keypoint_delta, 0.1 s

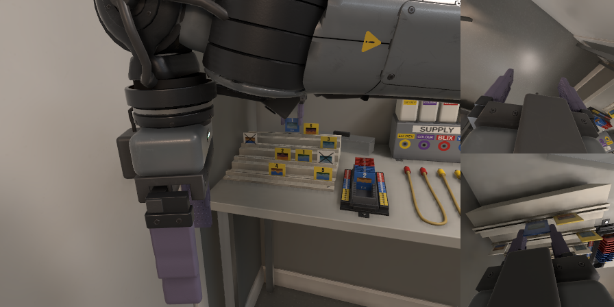R 198 264 1032, 0 100 0, 93 0 -38, 49. L -48 176 240, 0 100 0, 2 0 100, 94. Base. Camera 397, -2 34 94, 100 6 0

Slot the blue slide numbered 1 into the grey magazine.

R507468482505501498497501501
